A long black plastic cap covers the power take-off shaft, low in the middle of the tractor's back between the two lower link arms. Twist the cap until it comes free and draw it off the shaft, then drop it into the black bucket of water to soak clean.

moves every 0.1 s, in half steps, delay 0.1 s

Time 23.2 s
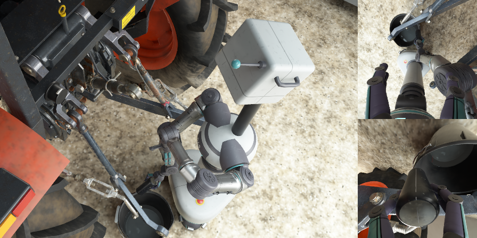C562 R522962393450581469577524441038t500474595i508523597m492524597e537875426 L530857398500600500474500596083t500550596i508451597m492451597e559811351

R531520422490488473500
R526516436492490476500
R521512451493492482500
R514508463495494486500
R507502482
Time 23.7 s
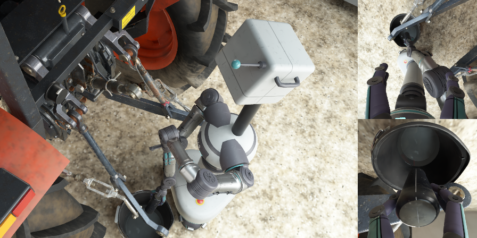C562 R529966376471587459585503447038t500474595i508523597m492524597e546881421 L530857398500600500474500596083t500550596i508451597m492451597e559811351

hold
R500500500
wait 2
Rt500530488i500474490m500473490
Rt500511498i500490498m500490498
R500500500500502500500t500499500i500500501m500500501
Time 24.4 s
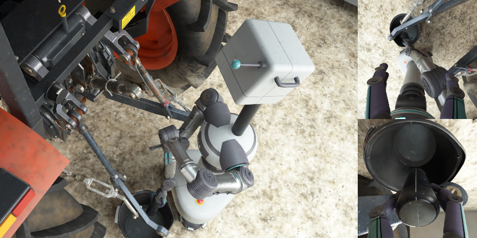C562 R529966376472587459585503447039t500474595i508523597m492524597e546881421 L530857398500600500474500596083t500550596i508451597m492451597e559811351

Ri500501500m500501500
Rm500501500
Rt500501500i500501500
R500498500500498500500t500498500i500502500m500502500
R500496504i500502500m500502500
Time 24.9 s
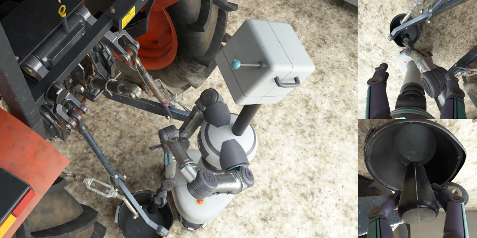C562 R529966376471587459585503447044t500471596i508526597m492527597e546881421 L530857398500600500474500596083t500550596i508451597m492451597e559811351

R507486514t500495500i500506500m500505500
R516474525t500493501i500509500m500508500
R529466544t500490501i500511500m500510500e448464530
R540464561t500489500i500511499m500511499e447468542
R547468571t500489500i500511500m500511500
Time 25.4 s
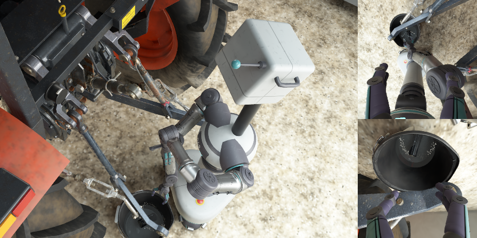C562 R534960383471587459585503447063t500462597i508536597m492536597e535874427 L530857398500600500474500596083t500550596i508451597m492451597e559811351

R547476571t500490500i500511500m500511500
R540484559
R529490544
R516494523
R505498508
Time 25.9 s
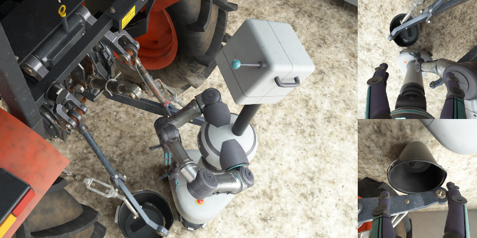C562 R544955399472587459585503447083t500450596i508549597m492549597e530872433 L530857398500600500474500596083t500550596i508451597m492451597e559811351

hold
hold
hold
hold
hold
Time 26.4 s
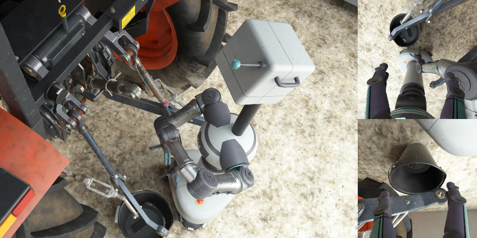C562 R544955399472587459585503447083t500450596i508549597m492549597e530872434 L530857398500600500474500596083t500550596i508451597m492451597e559811351

hold
hold
hold
hold
hold
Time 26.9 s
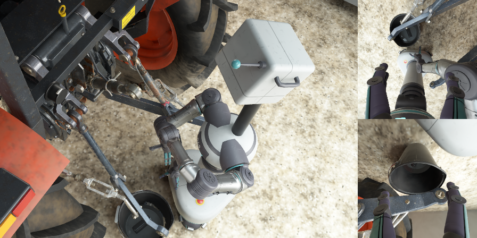C562 R544955399472587459585503447083t500450596i508549597m492549597e530872434 L530857398500600500474500596083t500550596i508451597m492451597e559811351

hold
hold
hold
hold
hold
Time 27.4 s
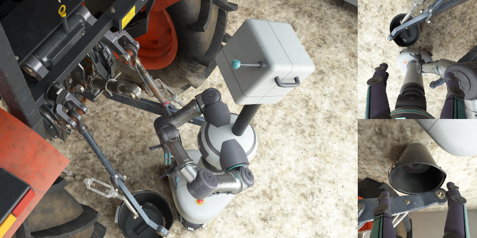C562 R544955399472587459585503447083t500450596i508549597m492549597e530872433 L530857398500600500474500596083t500550596i508451597m492451597e559811351

hold
hold
hold
hold
hold
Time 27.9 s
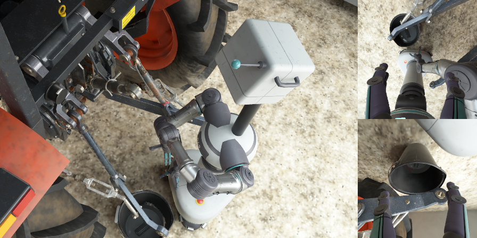C562 R544955399472587459585503447083t500450596i508549597m492549597e530872434 L530857398500600500474500596083t500550596i508451597m492451597e559811351

hold
hold
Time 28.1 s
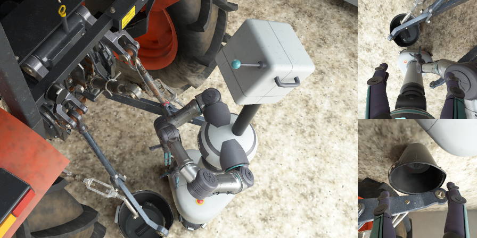C562 R544955399472587459585503447083t500450596i508549597m492549597e530872434 L530857398500600500474500596083t500550596i508451597m492451597e559811351

hold
hold
hold
hold
hold
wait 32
done
